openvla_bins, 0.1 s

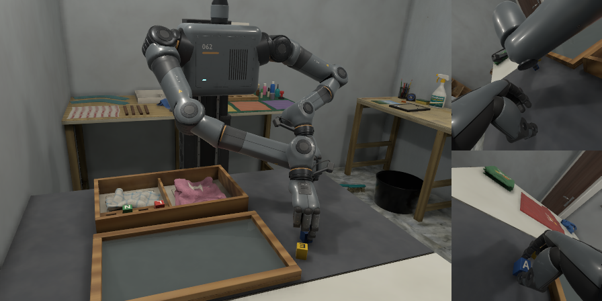R 214 217 897, -5 96 27, -3 27 -96, 11, tips 16 26 123, 25 62 125, 6 44 67, -13 41 59. L 247 85 1116, -13 94 33, -29 -35 89, 33, tips 17 -22 124, 26 -71 124, 6 -71 125, -15 -71 121. Base. Camera 541, 4 -93 -36

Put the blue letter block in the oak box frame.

128 124 127 126 128 128 0 128 128 128 128 128 128 128 128 127 128 128 128 128 128 128 128 128 128 87 128 128 128 128 128 128 128 128 128 128 128 128 128 128 128
